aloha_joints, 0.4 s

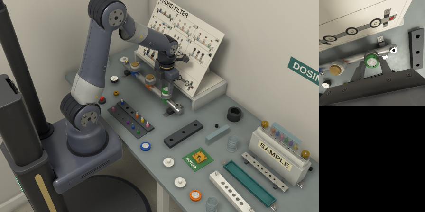R joints -2 30 98 0 52 2, 460 12 902, -1 0 -100, 0 -100 0, 41. Torso joints 472. Base. Camera -233 -850 1892, 43 57 -70, 79 -61 -1
[-0.032, 0.526, 1.714, -0.005, 0.909, 0.032, 0.38, 0.472, 0.000, 0.000, 0.000]

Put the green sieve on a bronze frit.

[-0.032, 0.534, 1.716, -0.005, 0.900, 0.031, 0.35, 0.472, 0.000, 0.000, 0.000]
